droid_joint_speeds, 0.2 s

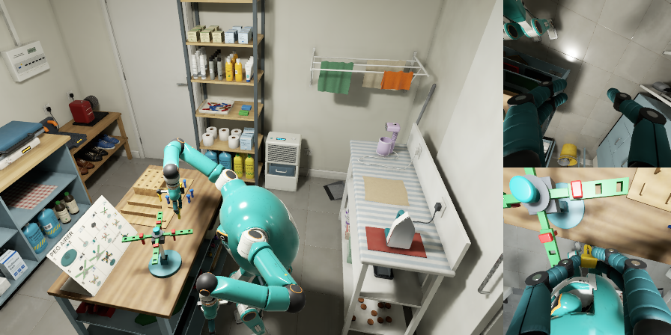R joints 138 66 -74 118 -54 97 5, 350 -108 1122, 2 -1 -100, -19 -98 1, 16, tips 0 -17 145, 12 14 146, -12 18 147. L joints 133 129 -92 123 -72 105 103, 295 465 1042, 1 1 -100, 16 99 1, 59, tips 0 39 145, 12 -37 146, -12 -37 146. Torso joints 423. Base. Camera 322 1119 2201, -23 -78 -58, -96 29 -2

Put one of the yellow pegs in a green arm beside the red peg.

[0.15, -0.70, 0.04, -0.44, -0.02, -0.03, 0.24, 1.00, 0.000, 0.000, 0.000, 0.000, 0.000, 0.000, 0.000, 0.000, 0.000, 0.00, 0.00, 0.00, 0.00, 0.00, 0.00, 0.00, 0.53, 0.000, 0.000, 0.000, 0.000, 0.000, 0.000, 0.000, 0.000, 0.000, 0.000, 0.000, 0.000, 0.00]
